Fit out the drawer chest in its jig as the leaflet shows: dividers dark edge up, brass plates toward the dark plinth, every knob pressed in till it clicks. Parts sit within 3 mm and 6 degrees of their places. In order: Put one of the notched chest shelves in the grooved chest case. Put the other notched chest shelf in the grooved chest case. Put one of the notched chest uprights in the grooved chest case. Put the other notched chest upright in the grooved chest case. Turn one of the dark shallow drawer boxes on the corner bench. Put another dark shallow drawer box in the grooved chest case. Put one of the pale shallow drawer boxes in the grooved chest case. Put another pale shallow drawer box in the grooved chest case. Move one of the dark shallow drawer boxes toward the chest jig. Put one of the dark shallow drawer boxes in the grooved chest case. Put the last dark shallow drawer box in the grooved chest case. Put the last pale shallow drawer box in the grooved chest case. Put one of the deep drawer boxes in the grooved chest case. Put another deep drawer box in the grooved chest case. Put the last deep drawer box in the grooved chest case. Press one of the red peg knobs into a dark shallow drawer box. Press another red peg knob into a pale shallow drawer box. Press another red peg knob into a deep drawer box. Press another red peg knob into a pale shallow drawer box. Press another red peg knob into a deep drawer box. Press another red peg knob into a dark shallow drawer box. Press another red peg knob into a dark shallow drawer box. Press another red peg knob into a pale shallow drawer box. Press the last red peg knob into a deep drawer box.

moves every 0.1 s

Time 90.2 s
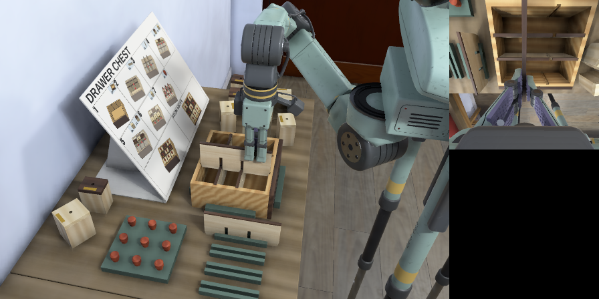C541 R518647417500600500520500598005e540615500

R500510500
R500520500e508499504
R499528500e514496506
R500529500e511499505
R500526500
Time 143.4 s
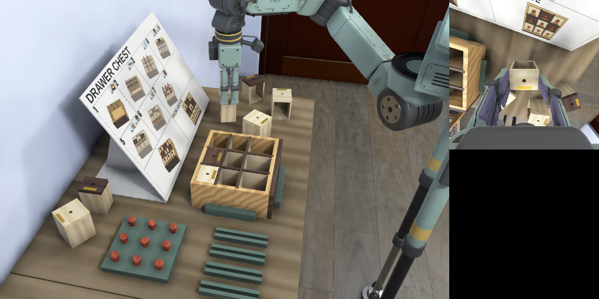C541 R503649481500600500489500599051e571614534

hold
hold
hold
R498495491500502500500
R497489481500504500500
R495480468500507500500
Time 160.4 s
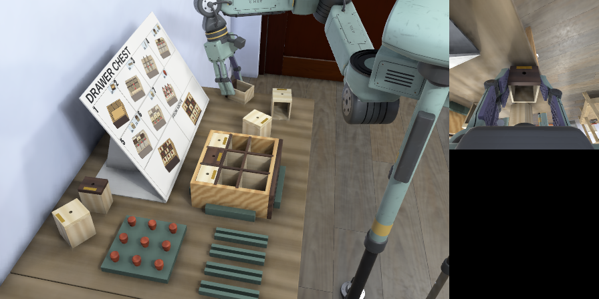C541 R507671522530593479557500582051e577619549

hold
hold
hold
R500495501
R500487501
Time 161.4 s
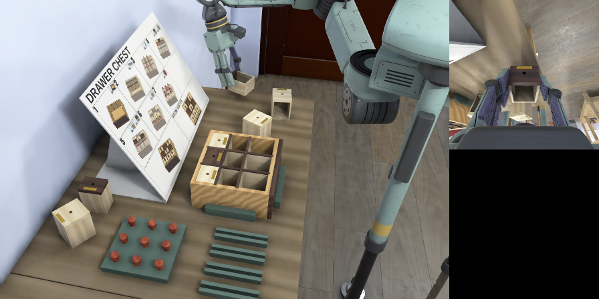C541 R507663522530593479557500582051e577615548

R500500500
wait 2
R500493500504500505500
R499487500508500511500
R499488501511500516500
R498495501512501519500e533489497
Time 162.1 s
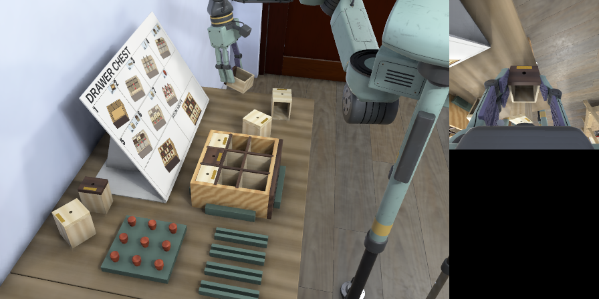C541 R506660522517598489557500582051e583612547

R498500499509508515500e528492497
R499500496503517508500
R499500492495531501500e506503501
R500500488489543495500e500507503
R500500486487550490500e496502501
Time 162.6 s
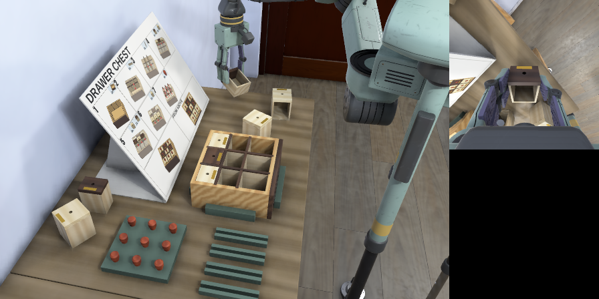C541 R506660519503599488585504552051e591611547

R499500486487550487500e495507503
R499499486488550484500e496505502
R500500486488550482500e496507503
R500499486489549479500e496504502
R499499486489547477500e497502501
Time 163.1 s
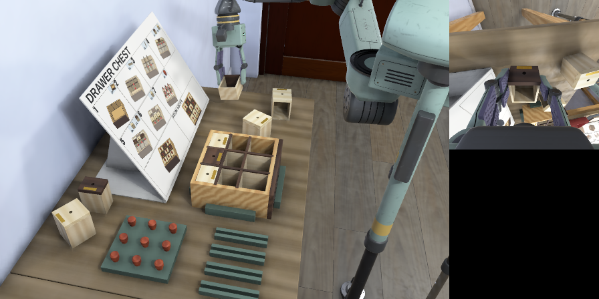C541 R506659512509592462592478468051e589613548

R499500486489546474500e496504501
R499500486490545472500e496504501
R500499486491543469500e495508503
R500499486492541467500e496503501
R500499486492539465500e495505502
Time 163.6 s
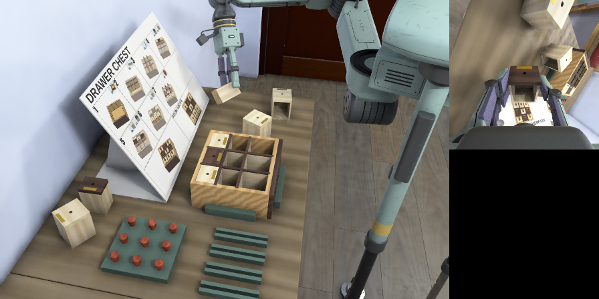C541 R505659504514577438522437426051e587615548

R499499487492537463500e495502501
R499499487492535461500e494505502
R499499487493533459500e495504501
R500499486494531457500e494505501
R500499486494528456500e494502500
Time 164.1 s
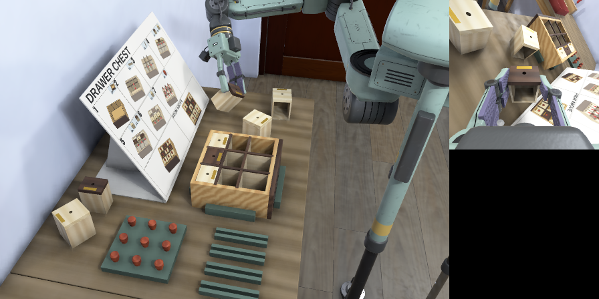C541 R505658497518557419433447448051e584617549

R500501487494525456500e493507502
R499504488495522457500e493503501
R499508492497515469500
R500510495498509480500
R500507498
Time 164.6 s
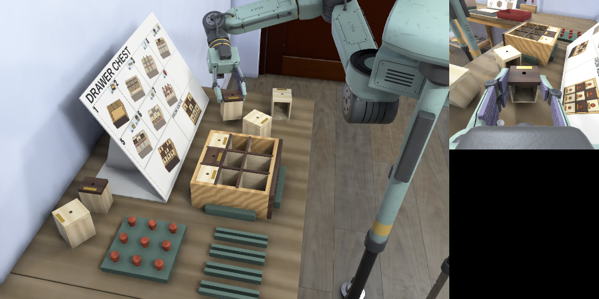C541 R505661492519539410402498478051e581618549

R500503499500501497500
hold
hold
R500503500
R500506500
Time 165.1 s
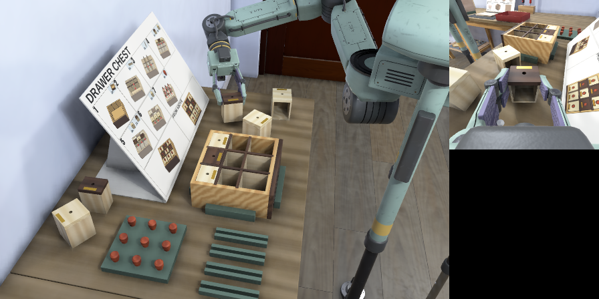C541 R505662492520538410402500479051e581618549

R500507500
R500506500
R500504500
hold
hold
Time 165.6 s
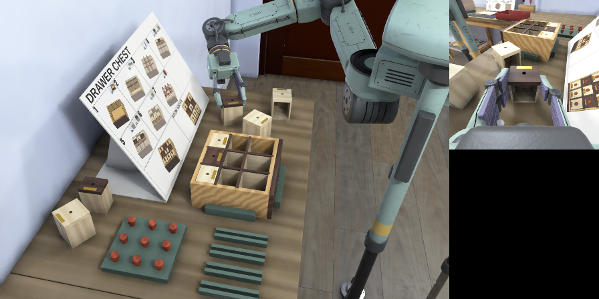C541 R505665492520538410402500479051e581619549

R500501500500500500515
hold
hold
hold
hold
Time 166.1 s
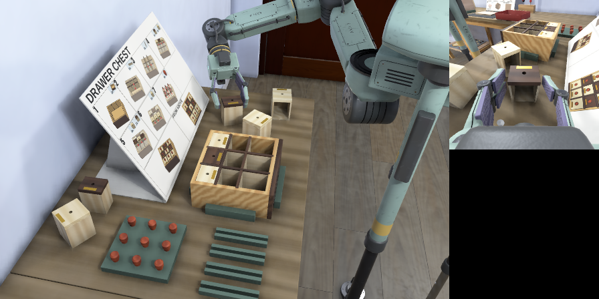C541 R505665492520538410402500479066e581620549

hold
R499497505
R497494514
R496486520
R496478518502500501500
R497475512508499502500e501483494
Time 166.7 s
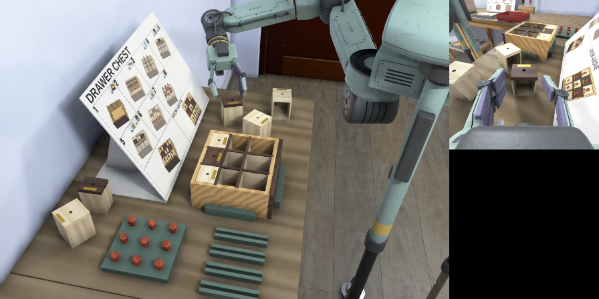C541 R503659498519539410402500479066e580618549

R499479506516499503500e506482494
R500486502522500504500e509483494
R500490501525500505500e510485495
R499493501526500506500e508487495
R499494502525500506500e506489496
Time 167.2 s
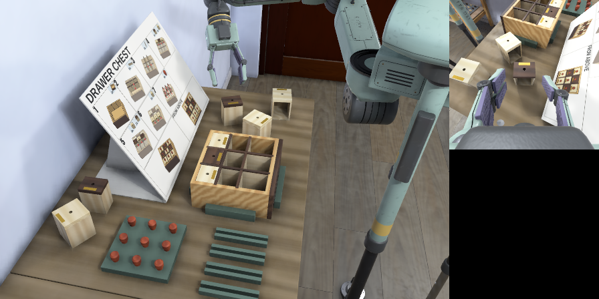C541 R503652500515571431402500478066e584609546

R500494502525500505500e504491496
R500494501526500505500e502492496
R500494501526500505500e499492496
R499494501525500506500e497493497
R500494499525500506500e494495497
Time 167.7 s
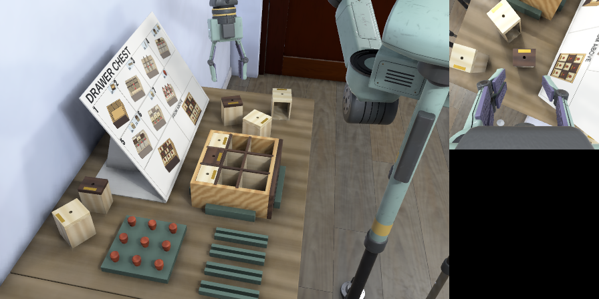C541 R503649501507595470402500479066e585605544

R501495496525500505500e490496497
R502495487520500504500e485499498
R505496475513500503500e481502500
R507499470506500501500e483499498
R506500474e489495496
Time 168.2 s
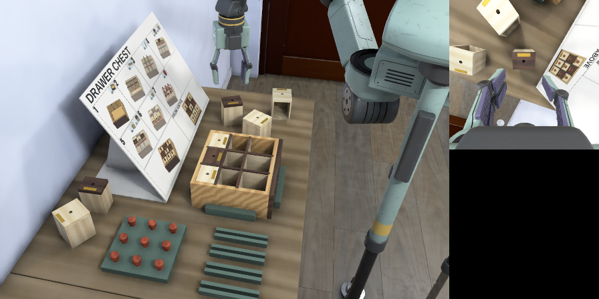C541 R505647492500600500402499479066e578604543

R504500483
R501500493
R500500498500500500500
R500500500
hold
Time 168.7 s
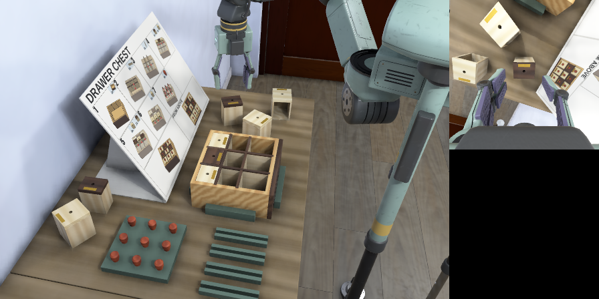C541 R506647488500600500402500479066e576603542

R500504501500500500503
R500511500500500500503
R500515500500500500503
R500514500500500500496
R500509500
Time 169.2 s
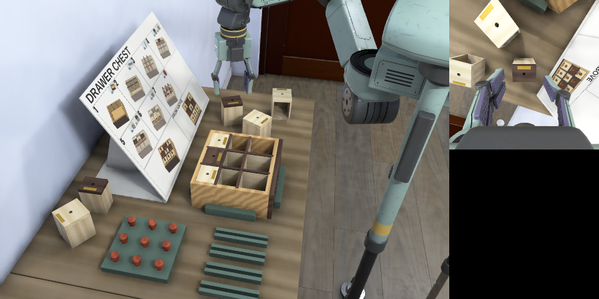C541 R506652488500600500402500479070e576604543

hold
R500501500
hold
hold
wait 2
R500507500
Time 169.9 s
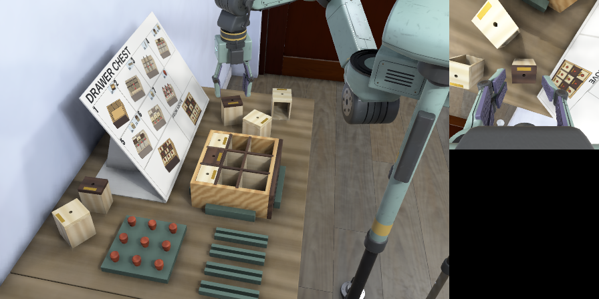C541 R506653488500600500402500479065e576605543

R500514500
R500516500
R500513500499500500500
hold
hold
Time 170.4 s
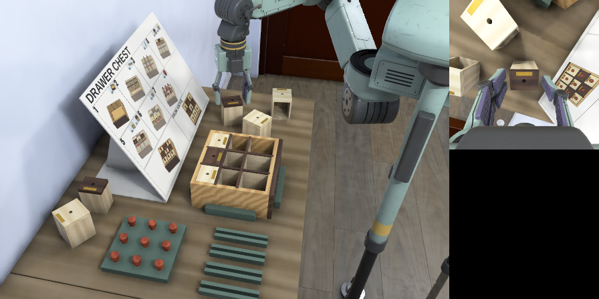C541 R506659488500600500402500479065e576607544

R500500500
R500500500500500500476
hold
hold
hold
hold
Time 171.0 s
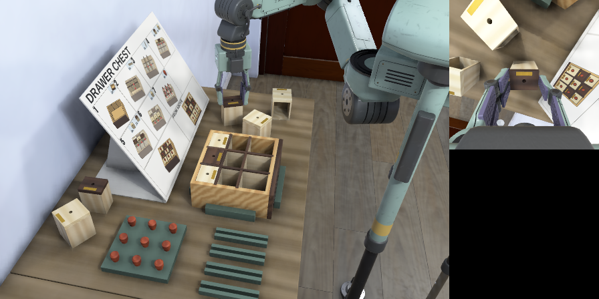C541 R506659488500600500402500479051e576607544

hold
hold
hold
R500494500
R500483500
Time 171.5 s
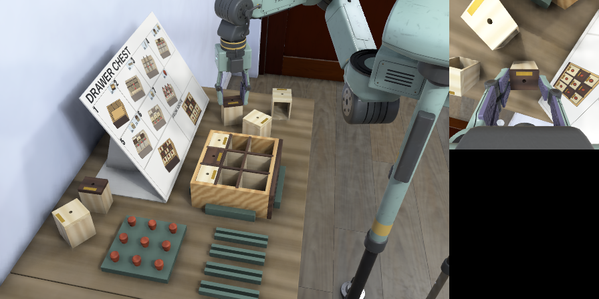C541 R506659488500600500402500479051e576607544

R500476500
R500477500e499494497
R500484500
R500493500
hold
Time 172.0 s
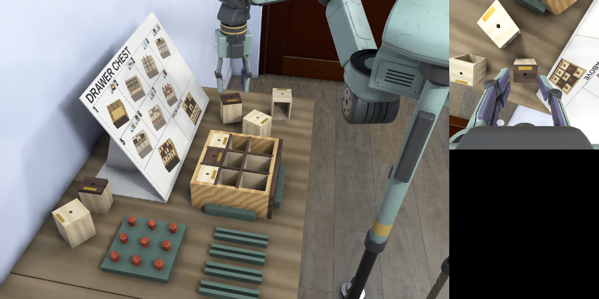C541 R506649488500600500402500479052e576604543

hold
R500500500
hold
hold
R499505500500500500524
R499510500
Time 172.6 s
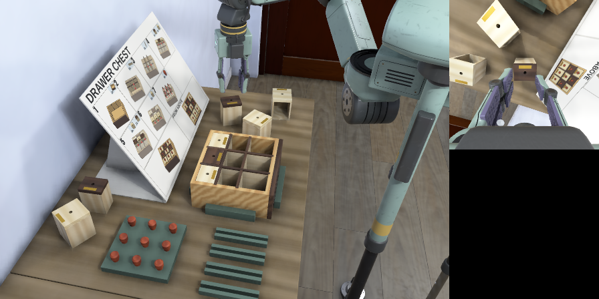C541 R506650488500600500402500479042e576604543

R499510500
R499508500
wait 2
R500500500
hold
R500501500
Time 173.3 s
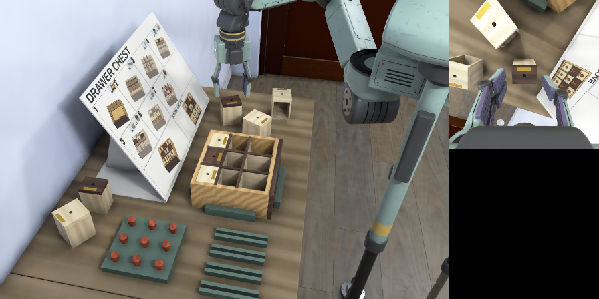C541 R505653488500600500402500479065e576605543

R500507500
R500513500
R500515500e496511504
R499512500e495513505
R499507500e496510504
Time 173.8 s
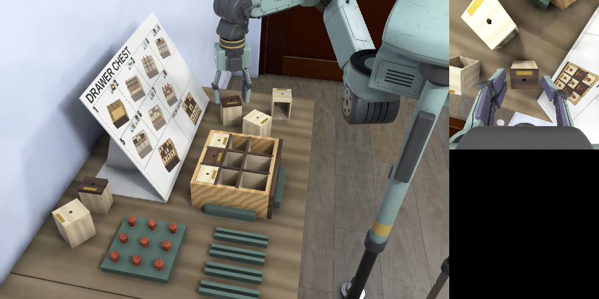C541 R505659488500600500402500479065e575609545

hold
hold
R500500500501500500476
hold
R500500500500500500500
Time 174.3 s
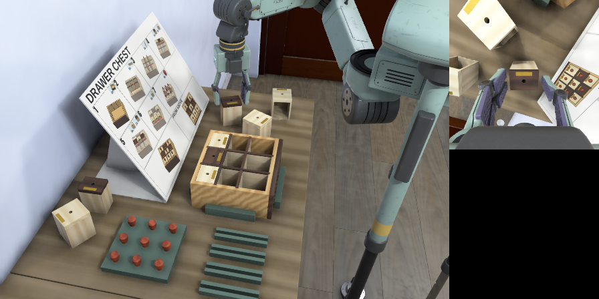C541 R505659488500600500402500479061e574610545

hold
hold
hold
hold
hold
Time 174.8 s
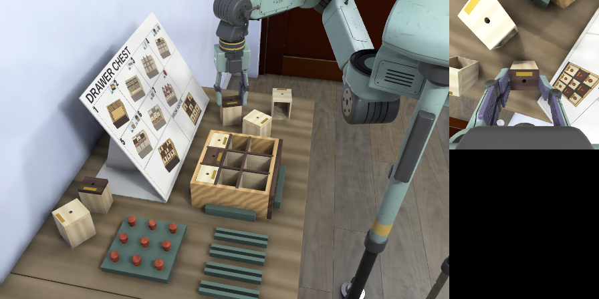C541 R505659488500600500402500479051e574610545

R500498500
R500488500
R500478500
R500476500
R500480500
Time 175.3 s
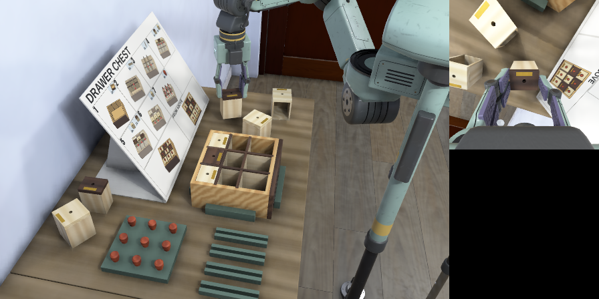C541 R505652488500600500402500479051e575607544

R500488500
R500495500
hold
hold
R501495493500495500500
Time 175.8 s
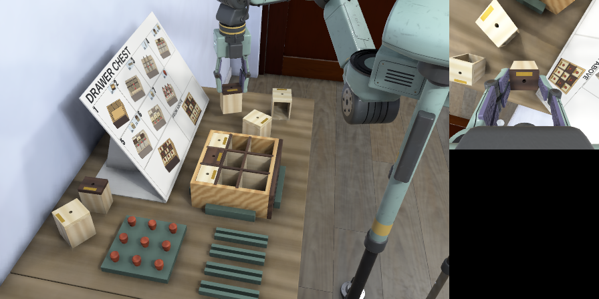C541 R505649488500600500402500478051e575605543

R501489484500489500500
R502481473500481500500
R503476463500474500500e471495490
R504477453500467500500e462495486
R504483447500463499500e456496482
